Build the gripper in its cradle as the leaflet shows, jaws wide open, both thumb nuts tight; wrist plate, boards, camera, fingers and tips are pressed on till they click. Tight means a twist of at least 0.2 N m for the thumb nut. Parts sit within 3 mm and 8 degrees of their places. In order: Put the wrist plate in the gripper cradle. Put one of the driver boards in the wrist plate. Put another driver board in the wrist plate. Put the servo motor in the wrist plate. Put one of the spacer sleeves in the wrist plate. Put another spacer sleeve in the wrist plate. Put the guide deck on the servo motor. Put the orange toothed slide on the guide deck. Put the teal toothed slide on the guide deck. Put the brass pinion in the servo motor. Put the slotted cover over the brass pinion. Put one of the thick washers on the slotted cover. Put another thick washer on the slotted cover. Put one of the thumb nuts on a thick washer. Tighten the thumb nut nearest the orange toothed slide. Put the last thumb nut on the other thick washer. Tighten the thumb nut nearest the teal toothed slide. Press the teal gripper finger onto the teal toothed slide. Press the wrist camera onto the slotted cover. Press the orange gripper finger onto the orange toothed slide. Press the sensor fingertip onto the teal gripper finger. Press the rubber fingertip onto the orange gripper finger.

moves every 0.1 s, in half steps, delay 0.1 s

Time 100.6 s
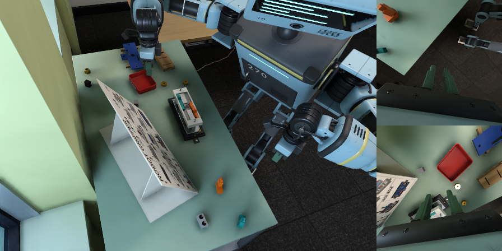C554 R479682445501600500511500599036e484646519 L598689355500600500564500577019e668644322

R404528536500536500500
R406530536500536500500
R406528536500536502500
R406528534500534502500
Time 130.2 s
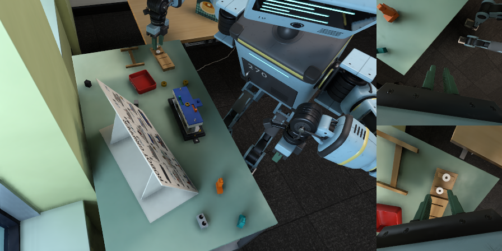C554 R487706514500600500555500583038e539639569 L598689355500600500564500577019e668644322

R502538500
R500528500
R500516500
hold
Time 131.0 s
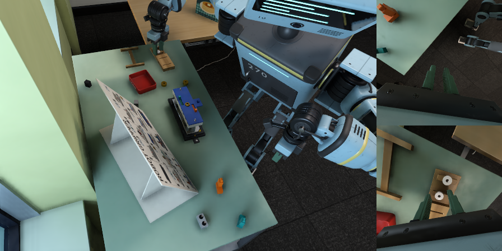C554 R488714513500600500555500583031e537638568 L598688355500600500564500577019e668644322

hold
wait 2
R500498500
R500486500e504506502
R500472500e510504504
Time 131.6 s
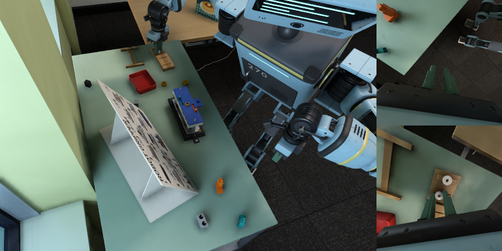C554 R488713513500600500555500583018e537639569 L598688355500600500564500577019e668644322

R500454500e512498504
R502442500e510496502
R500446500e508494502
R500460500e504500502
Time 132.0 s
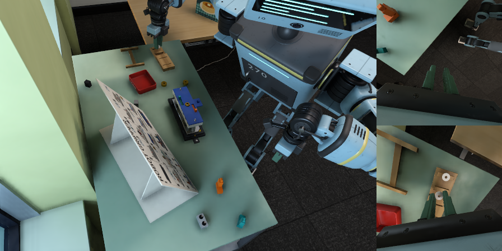C554 R488703513499600500555500583018e540638569 L598688355500600500564500577019e668644322

R500478500e500502500
Re500498500
hold
hold
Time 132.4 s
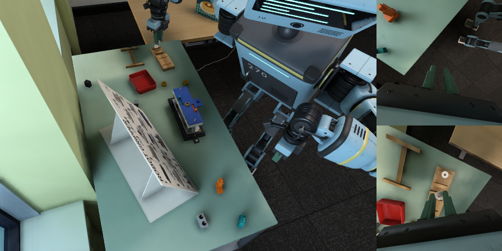C554 R488699513500600500555500583018e540638569 L598689355500600500564500577019e668644322

R504488482500496500500
R510476460500492500500
R518474432500486500500
R526480410500480500500
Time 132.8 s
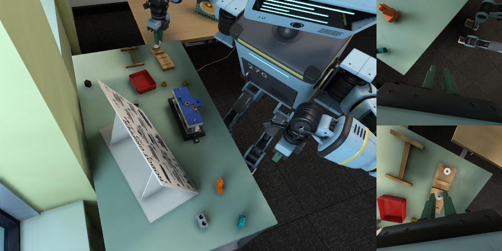C554 R489696508500600501552500586018e534638568 L598688355500600500564500577019e668644322

R528486400500474500500e414516462
R528488398500472500500e404524450
R526488396500468500500
R528490396500466500500
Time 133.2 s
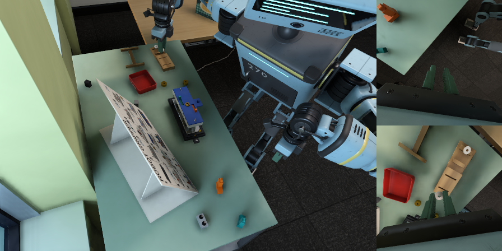C554 R494693489499600501537500593018e520641561 L598688355500600500564500577019e668644322

R530492396500462500500
R530492398500460500500
R530492398500458500500
R532492398500456500500
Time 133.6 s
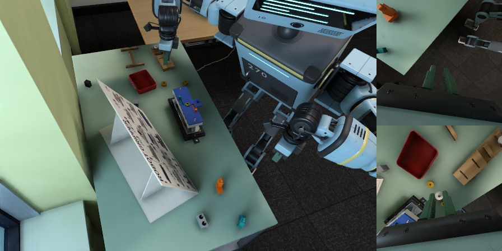C554 R500691466499600501510499600018e498646542 L598688355500600500564500577019e668644322

R534492398500454500500
R536492398498454500500e452514370
R538492400498456500500e464508374
R542492402500456502500e474506372
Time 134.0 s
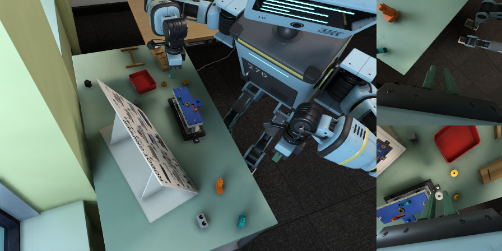C554 R508689441499600500472500596018e481651507 L598688355500600500564500577019e668644322

R544496404500456502500e486502374
R548498404500458500500e496486380
R550500406500462500500e506482384
R550500406498464502500e514492388
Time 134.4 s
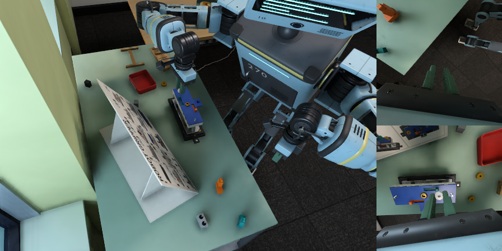C554 R517688420499600501443499582018e480649480 L598689355500600500564500577019e668644322

R550504408498468500500e522484396
R548508414500474500500e526478406
R538512432498480500500e526486426
R528516454498488500500
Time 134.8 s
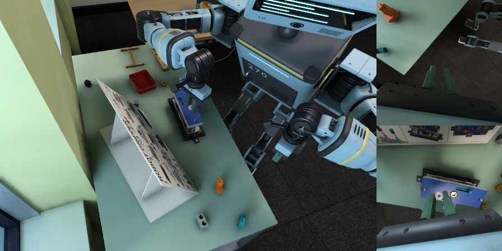C554 R526689402498600500427498569018e483646464 L598688355500600500564500577019e668644322

R512510478498494500500
R502504494
hold
R500500500
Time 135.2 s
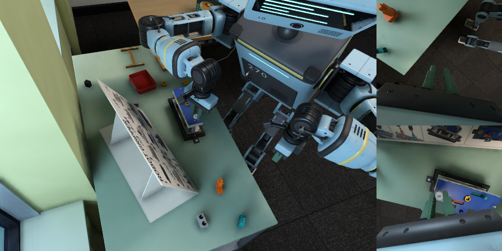C554 R530691396498600499423499564018e486647457 L598688355500600500564500577019e668644322

R500502500
R498510500
R498518500502500498500
R498520500
R498516498
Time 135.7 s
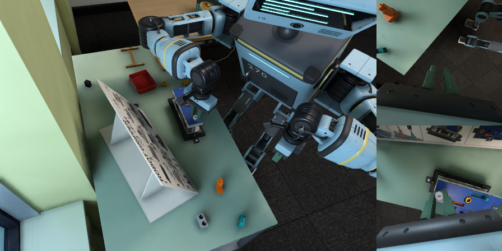C554 R529694396499600500423499564018e485649457 L598688355500600500564500577019e668644322

R500516500
R500518500
R500512500
R500504500
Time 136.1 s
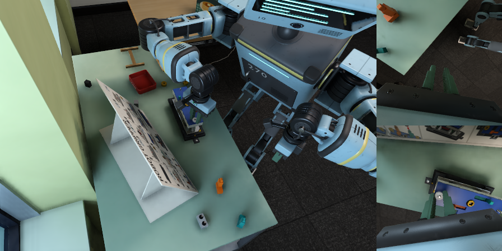C554 R529697396499600500423499564018e485650458 L598688355500600500564500577019e668644322

hold
hold
R500504500500500500515
R500504500500500500512
R500502500
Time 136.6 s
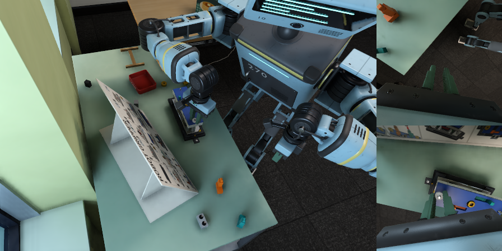C554 R529698396499600500423499564028e485650458 L598689355500600500564500577019e668644322

hold
R500490500
R500472500
R494462514500504500500
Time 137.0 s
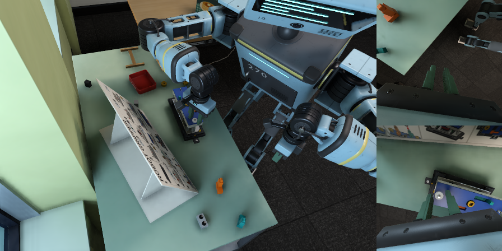C554 R529695396499600500423499564030e485649457 L598689355500600500564500577019e668644322

R484466538500508500500
R472478564500514500500
R462486582500518500500
R456492592500520498500e476494606
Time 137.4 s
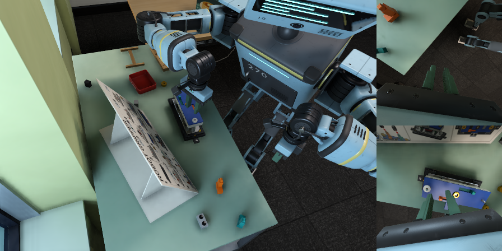C554 R524689409498600500430499571030e481647470 L598689355500600500564500577019e668644322

R454498594500522498500e482494616
R454502594500524500500
R454506594500524500500
R452508594502522500500
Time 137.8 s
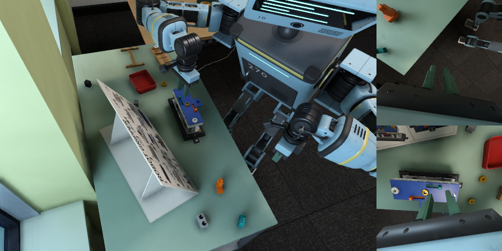C554 R516689427499600499441500581030e479646490 L598689355500600500564500577019e668644322

R452512594502522500500
R454512594500522500508
R456512594500522500500
R458514594500522500500
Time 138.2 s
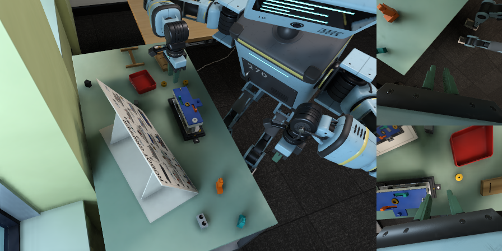C554 R506692447499600500456500590038e484648517 L598689355500600500564500577019e668644322

R458514594500524500500
R458514596500524500500
R460514598502522500500
R462514598502520500500e582494588
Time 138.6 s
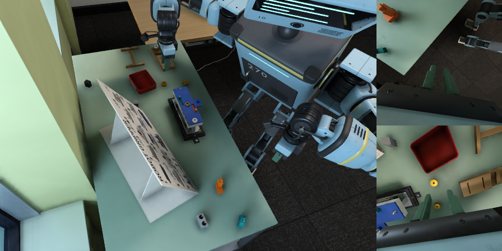C554 R496695471499600500474500597038e502645547 L598688355500600500564500577019e668644322

R464514598500520500500
R466514598500522500500
R470514602500520500500
R472514600500520500500e586498550
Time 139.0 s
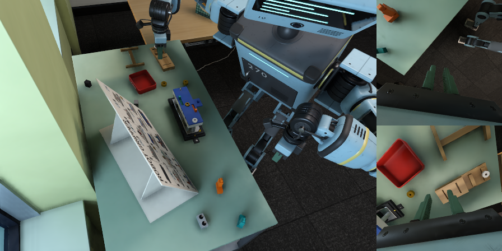C554 R490698490499600500487500599038e517644559 L598688355500600500564500577019e668644322

R476514602500518500500
R478516600500516500500
R482518600502516500500
R488524584502514500500e556500518
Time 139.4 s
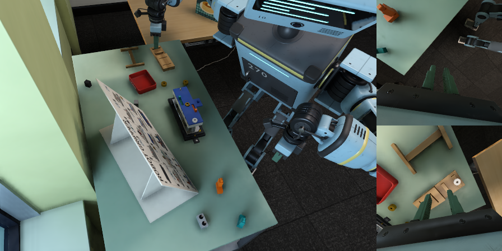C554 R485701512500600500500500600038e535643568 L598689355500600500564500577019e668644322

R494528558500510500500
R496524530
R498512512
hold
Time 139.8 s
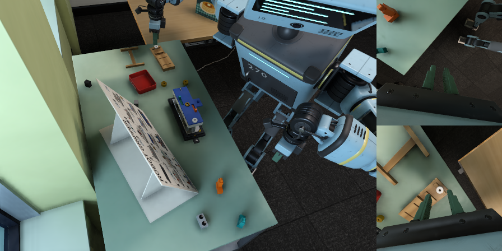C554 R484706523500600500506500600038e544643571 L598688355500600500564500577019e668644322

hold
R502518500502500500500
R502538500
R502538498
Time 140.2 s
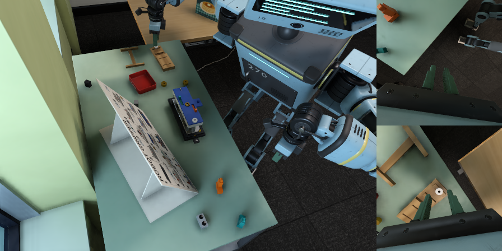C554 R485710523500600500506500600038e543643571 L598688355500600500564500577019e668644322

R500528500e500508502
R500516500
hold
hold
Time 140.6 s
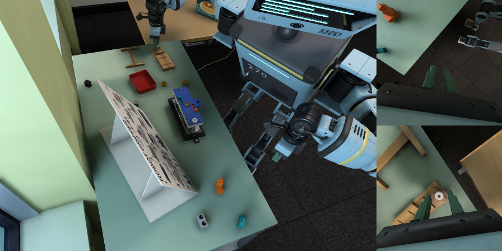C554 R485714523500600501506499600038e543644570 L598688355500600500564500577019e668644322

R500498500500500502472
hold
hold
hold
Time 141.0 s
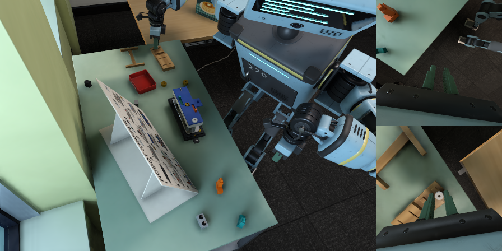C554 R485714523499600501506499600019e543644571 L598688355500600500564500577019e668644322

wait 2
R500498500
R500486500
R500472500
R502454500
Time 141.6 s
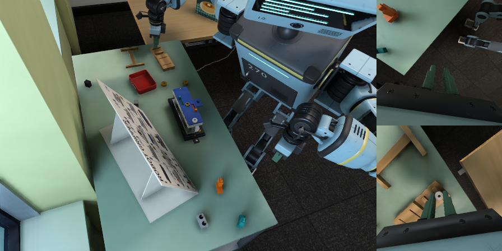C554 R485712523499600500506500600018e543644571 L598688355500600500564500577019e668644322

R502444500e508498502
R500448500
R500458500
R500478500
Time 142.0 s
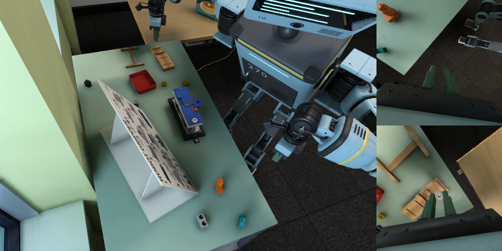C554 R485700523499600501506499600018e545642571 L598688355500600500564500577019e668644322

R500492500
hold
hold
R504500478500492500500
R510498452500482500500
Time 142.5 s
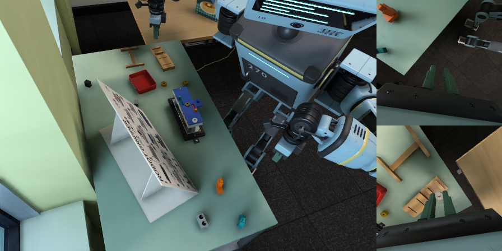C554 R485699523499600501506499600018e544642571 L598688355500600500564500577019e668644322

R516496422500470500500e452504486
R520496404500460498500e432508478
R524496394500452498500e420510472
R526494392498448500500e414506460
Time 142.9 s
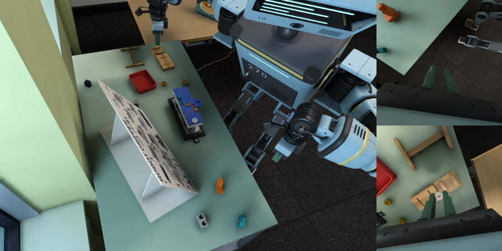C554 R488698505500600501481499598018e530643566 L598688355500600500564500577019e668644322

R526490394498446500500e410508452
R530490394500446500500e404514442
R532486394500446502500
R534486396500444500500
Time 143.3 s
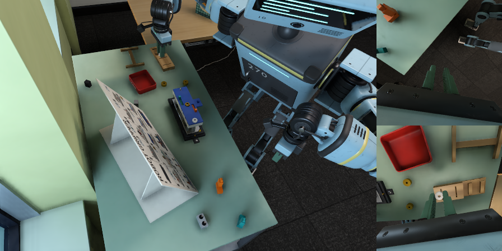C554 R494696482499600500444499583018e509645554 L598688355500600500564500577019e668644322

R538484398498446500500
R542484400498448500500
R546484402500448500500
R548484402500450500500
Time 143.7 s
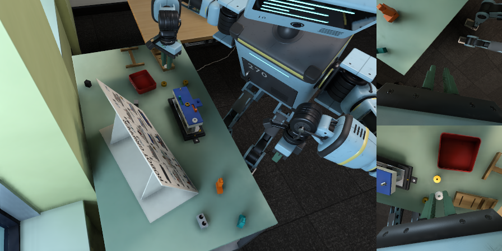C554 R502693459499600499415500553018e491647532 L598688355500600500564500577019e668644322

R550488404498454500500
R550492412498460500500
R542500432500470500500e474500402
R530508454500480500500e486496436
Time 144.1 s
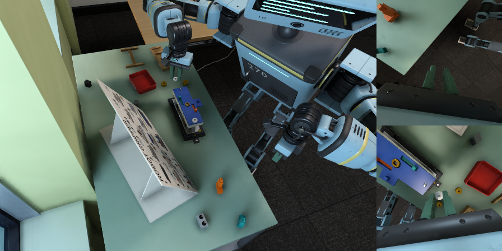C554 R511691441499600499403500526018e482648512 L598689355500600500564500577019e668644322

R516506476e494500468
R504502492498498500500
hold
hold
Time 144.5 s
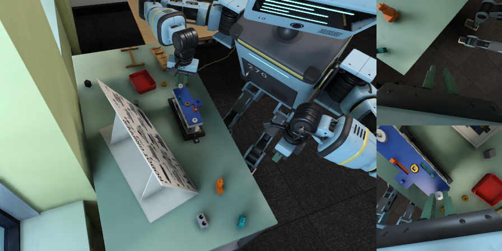C554 R515692435499600499401500517018e480648503 L598689355500600500564500577019e668644322

R502508500
R502516502502500500500
R500518502
R500516500
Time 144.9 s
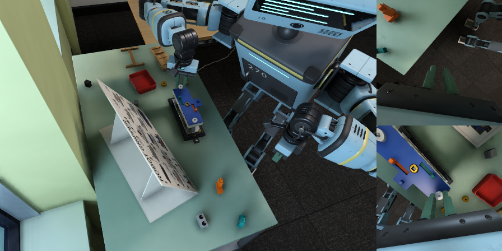C554 R515694435499600499401500517018e480649503 L598688355500600500564500577019e668644322

R500516500
R500518500
hold
hold
